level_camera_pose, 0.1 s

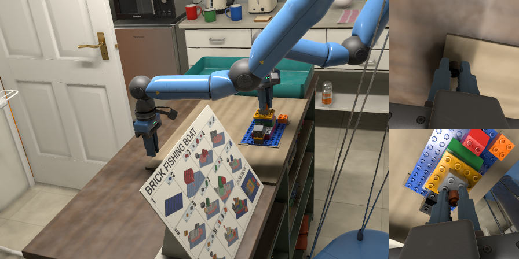R 170 669 1410, 0 100 1, 92 0 40, 15. L -221 728 1270, 0 100 0, 36 0 93, 14. Base. Camera 1657, -5 46 88, 99 11 0
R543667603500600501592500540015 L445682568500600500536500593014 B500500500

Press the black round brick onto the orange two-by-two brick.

R543668603500600501592500540030 L445682568500600500537500593000
